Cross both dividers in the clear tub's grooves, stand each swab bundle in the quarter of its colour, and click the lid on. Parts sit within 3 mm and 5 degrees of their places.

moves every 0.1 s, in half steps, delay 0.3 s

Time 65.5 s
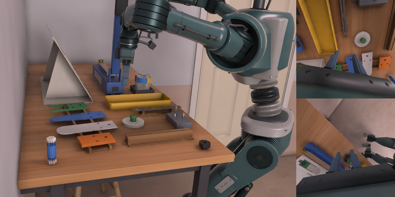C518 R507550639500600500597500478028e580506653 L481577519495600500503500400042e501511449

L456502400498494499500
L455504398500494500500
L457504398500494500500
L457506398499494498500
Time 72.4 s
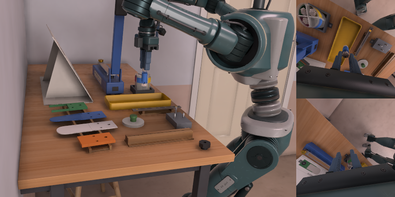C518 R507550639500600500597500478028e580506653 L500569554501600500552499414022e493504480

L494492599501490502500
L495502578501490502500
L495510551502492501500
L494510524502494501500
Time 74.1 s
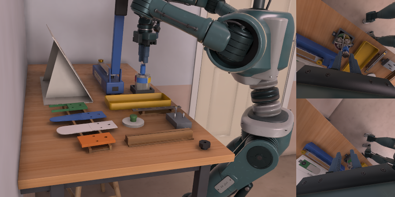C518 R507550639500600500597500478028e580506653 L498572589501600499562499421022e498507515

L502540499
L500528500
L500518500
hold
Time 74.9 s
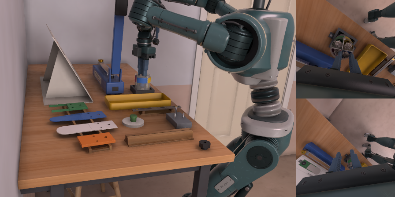C518 R507550639500600500597500478028e580506653 L498586589501600499562499421022e496514516

hold
L500500500500500500500
hold
hold
hold
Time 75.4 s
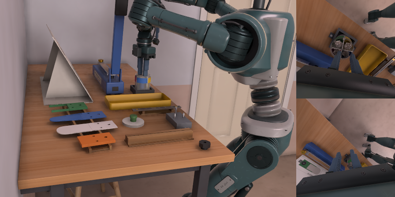C518 R507550639500600500597500478028e580506653 L498586589501600500562500421028e496514516

L509488489500506500518
L521478471500512500500
L527480441500522500500
L528490413500530500500e483476422
L520496399500532500500e483480407
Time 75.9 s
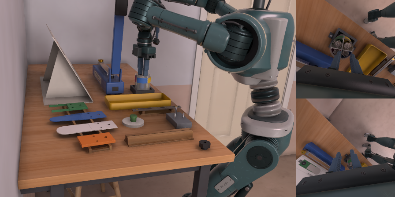C518 R507550639500600500597500478028e580506653 L499585589501600500561499420031e496514515

L510498394500530500500e488488402
L501502392499528498500e492496396
L495506391498528499500
L491508392498526499500
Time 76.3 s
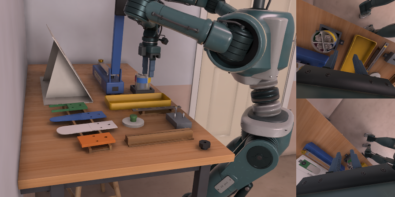C518 R507550639500600500597500478028e580506653 L504582572500600500544500410046e493509500

L487508394499524498500
L484510395500522500500
L480512396498522501500
L478514398498522501500e535522395
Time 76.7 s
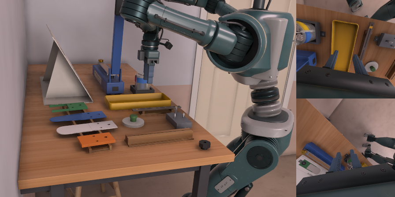C518 R507550639500600500597500478028e580506653 L503583550500600500525500403046e492509478

L478518398499522498500e545524400
L479524402499524498500
L482532412498526501500
L487534439498524501500
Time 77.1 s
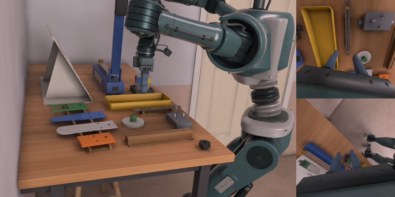C518 R507550639500600500597500478028e580506653 L499585527500600500509500400046e498514454

L493530467500518500500
L497518488500510500500
hold
L498500501
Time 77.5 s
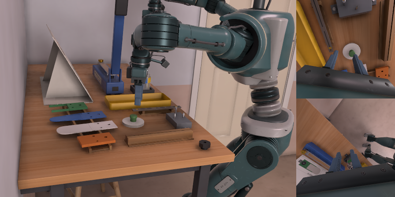C518 R507550639500600500597500478028e580506653 L495591509500600500491500400046e508521437

hold
L499502498
L496506493
L492512486
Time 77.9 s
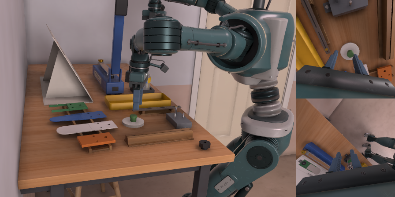C518 R507550639500600500597500478028e580506653 L495594508500600500486500401046e509522435

L487514483
L487516483498498501500
L490520486
L495522491500500500500
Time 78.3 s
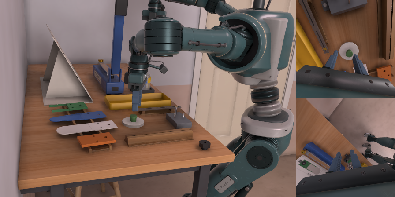C518 R507550639500600500597500478028e580506653 L494595506500600500486500401046e509523434

L499524496
L499526498
L500526500
L500522500
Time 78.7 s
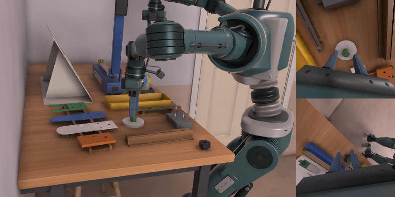C518 R507550639500600500597500478028e580506653 L492599503500600500487500401046e510525433

L500512500
L500504500
hold
hold
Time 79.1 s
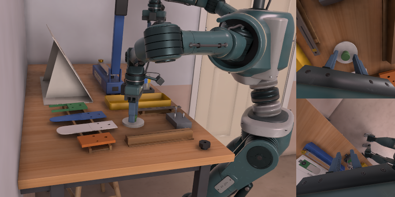C518 R507550639500600500597500478028e580506653 L492604503500600500487500401046e510526434

L500500500500500500475
hold
hold
hold
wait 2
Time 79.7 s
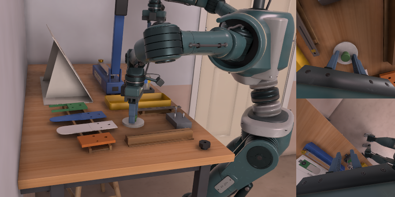C518 R507550639500600500597500478028e580506653 L492605503500600500487500401036e509526434

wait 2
L500474500500498500500
L499446504500494500500
L506426521500486500500
L512422544500480500500
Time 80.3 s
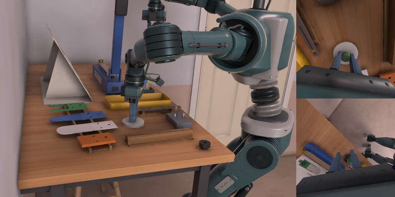C518 R507550639500600500597500478028e580506653 L492605503500600500487500401024e509526434

L519438569500478500500
L526462588500476500500
L528476600500478500500
L524482603500480500500
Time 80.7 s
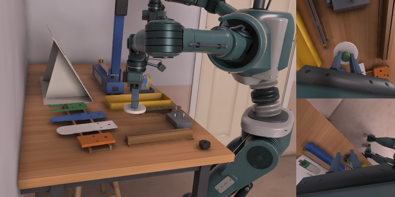C518 R507550639500600500597500478028e580506653 L493591508500600500496500400024e509523435

L520484604500482500500
L520482602502484499500e469470606
L516480603502486499500
L514480604500486500500
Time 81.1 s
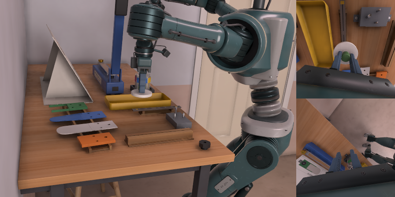C518 R507550639500600500597500478028e580506653 L498584528500600499512499401024e497516454

L514482604500486500500
L512480605502486501500
L512484603502484501500
L510490597502482501500
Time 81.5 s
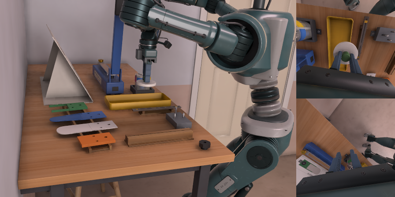C518 R507550639500600500597500478028e580506653 L502580550500600499523499403024e491511478

L508502575502482499500e511500572
L504510546500486500500e511498547
L501510520501492502500e506498521
Le501500504
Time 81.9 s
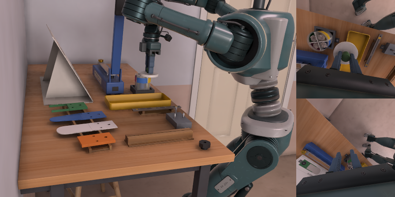C518 R507550639500600500597500478028e580506653 L505577572500600500535500406024e492510499

hold
hold
L496500509499500502500
L491502521497500505500
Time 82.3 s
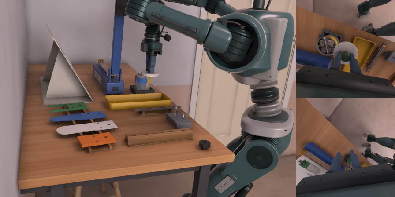C518 R507550639500600500597500478028e580506653 L506578579500600500541500409024e494509506

L491502527497500505500
L490502525498500507500
L490502525498500507500
L490502525498500507500
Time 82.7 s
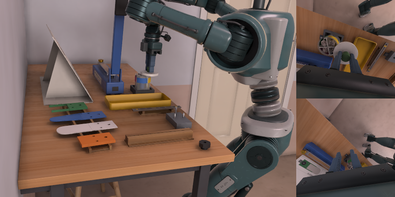C518 R507550639500600500597500478028e580506653 L505579581498600499541500409024e494510508

L490504525498500507500
L490502525498500507500
L490502525497500505500
L490502525497500505500
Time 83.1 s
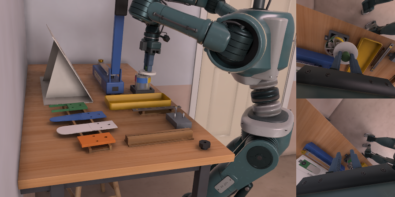C518 R507550639500600500597500478028e580506653 L503579586494600497542500409024e496510515

L490502525498500507500
L492502523498500507500
L495508514
L497514505
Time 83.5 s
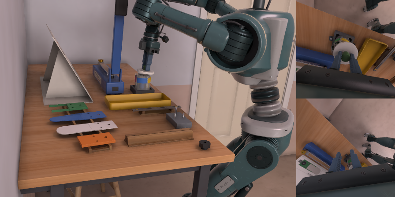C518 R507550639500600500597500478028e580506653 L501580591490599495542500409024e499511521

L498514501
L498510499
L495506497
L493504496
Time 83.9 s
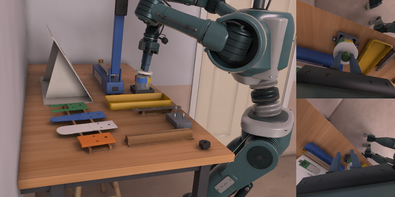C518 R507550639500600500597500478028e580506653 L499581595487599494542500409024e501512525

L493502498501500498500
L493502498501500496500
L495502497504500493500
L498504499505500488500
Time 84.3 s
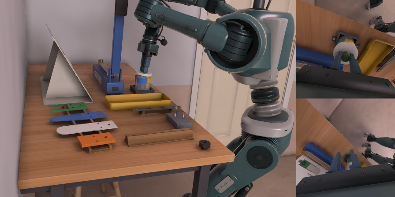C518 R507550639500600500597500478028e580506653 L498583594487599494542500409024e500513524

L500504500506500486500
L500504500506500486500
L500502500506500490500
L502502501503500495500
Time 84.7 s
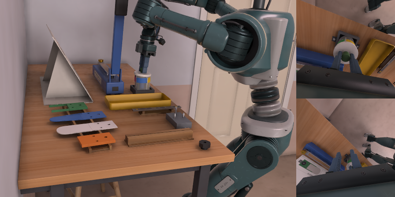C518 R507550639500600500597500478028e580506653 L498583594493600496542500409024e499514522

hold
hold
hold
L500508500
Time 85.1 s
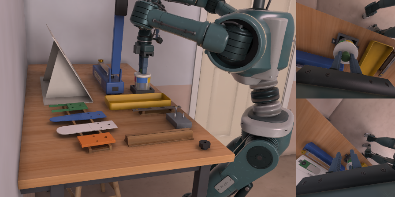C518 R507550639500600500597500478028e580506653 L498584594500600500542500409024e497517520

L500516500
L499522498
L499528498
L499530498
L499530498498500499500
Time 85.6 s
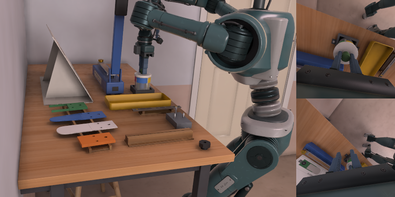C518 R507550639500600500597500478028e580506653 L498585594500600500542500409025e497517520

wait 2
L499516498
L499504498
L499496498
L499494498
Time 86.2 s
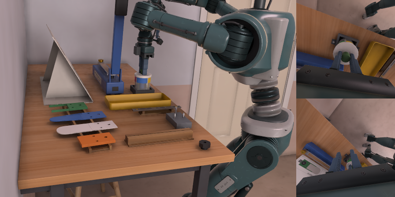C518 R507550639499600500597501478028e580506653 L498585594500600501542501409025e497518520

L500492500
hold
L500498500
hold
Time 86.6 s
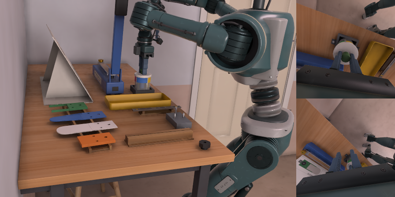C518 R507550639500600500597500478028e580506653 L498585594500600500542500409025e497517520

hold
L500504500
L500508500
hold
L499502498500500500517
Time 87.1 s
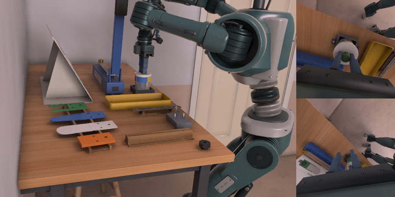C518 R507550639500600500597500478028e580506653 L498584594500600500542500409025e497517520

hold
hold
hold
L500500500
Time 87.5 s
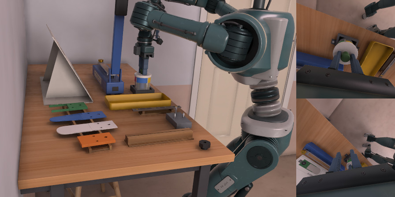C518 R507550639500600500597500478028e580506653 L498585594500600500542500409034e497517520

L500484500
L500462500
L499438502
L498424501
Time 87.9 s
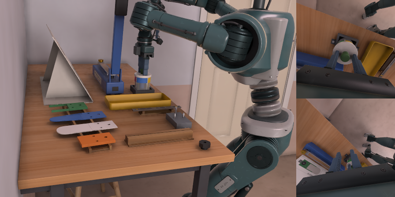C518 R507550639500600500597500478028e580506653 L498585594500600500542500409042e497517520

L500422500
L500428500e512460499
L501444502
L500462500
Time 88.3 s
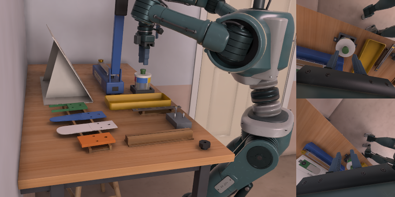C518 R507550639500600500597500478028e580506653 L498571594500600500542500409042e498512519

L500482500
hold
hold
hold
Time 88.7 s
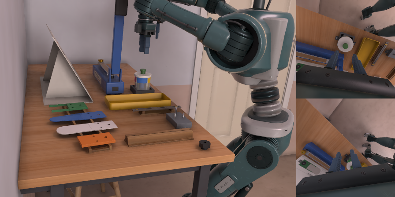C518 R507550639500600500597500478028e580506653 L498561594500600500541500409042e500506519

hold
hold
hold
hold
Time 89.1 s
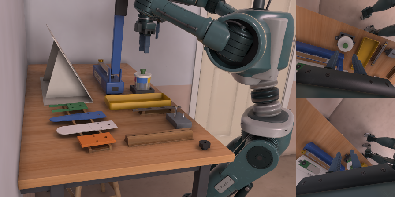C518 R507550639500600500597500478028e580506653 L498560594500600500542500409042e500505519

hold
hold
hold
hold
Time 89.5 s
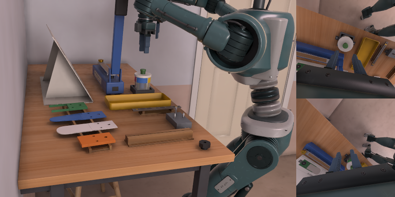C518 R507550639500600500597500478028e580506653 L498561594500600500542500409042e500505519

done
